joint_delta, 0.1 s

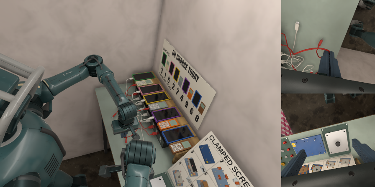R joints 125 53 -99 117 -63 98 -116, 362 -207 268, 0 0 -100, 0 100 0, 110. L joints 100 25 -99 105 96 -93 169, 412 90 124, -1 18 -98, -100 -1 1, 1. Torso joints 378. Base. Camera 257 -405 866, 30 68 -67, 94 -33 9

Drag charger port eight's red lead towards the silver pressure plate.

L464453489471473531521499
